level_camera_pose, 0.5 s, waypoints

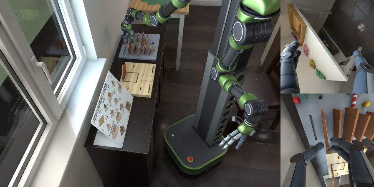R -164 1220 1650, 7 98 -18, 99 -10 -14, 16, tips 0 -17 145, 12 16 147, -12 16 147. L 388 1062 550, -55 73 -41, 69 67 27, 126, tips 0 75 145, 12 -74 147, -12 -74 147. Base. Camera 2161, -4 76 65, 100 5 0
R459805663507598482599490486016t500500500i500500500m500500500 L597765387445573459569567527126t500500500i500500500m500500500 B500500500

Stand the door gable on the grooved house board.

R459808663507598482599490486010t500504500i500496500m500496500
